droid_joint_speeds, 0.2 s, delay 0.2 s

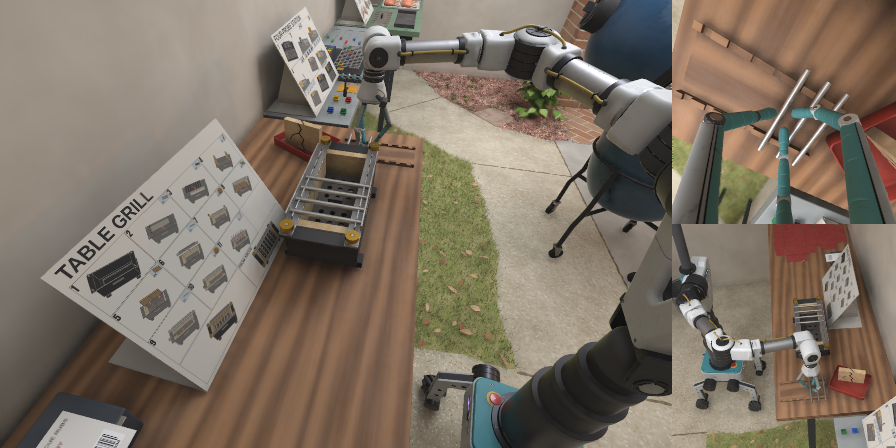R joints 103 55 -103 73 96 -86 9, 658 -492 892, -1 1 -100, 99 14 -1, 25, tips 0 -19 200, 16 10 200, -16 9 199. Torso joints 293. Base. Camera 447 443 1462, 22 -68 -70, -94 -34 3

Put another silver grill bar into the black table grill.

[-0.01, 0.00, 0.00, 0.00, -0.01, 0.01, 0.00, 0.86, 0.000, 0.000, 0.000, 0.000, 0.000, 0.000, 0.000, 0.000, 0.000, 0.000, 0.000, 0.000, 0.00]
